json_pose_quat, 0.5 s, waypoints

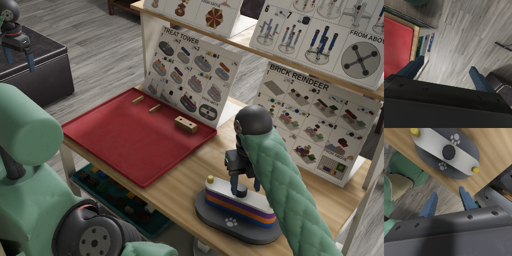R 390 -443 211, 0 -1 -100, 69 -73 0, 52. L 517 551 227, 0 0 -100, 0 100 0, 110. Camera -339 -710 989, 68 40 -61, 52 -86 1
{"right": {"position": [0.390, -0.443, 0.211], "rotation": [0.002, 0.929, 0.370, -0.002], "gripper": 0.052}, "left": {"position": [0.517, 0.551, 0.227], "rotation": [0.001, 0.000, -1.000, -0.001], "gripper": 0.110}}

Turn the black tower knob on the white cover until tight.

{"right": {"position": [0.375, -0.451, 0.213], "rotation": [0.002, 0.929, 0.371, -0.002]}}
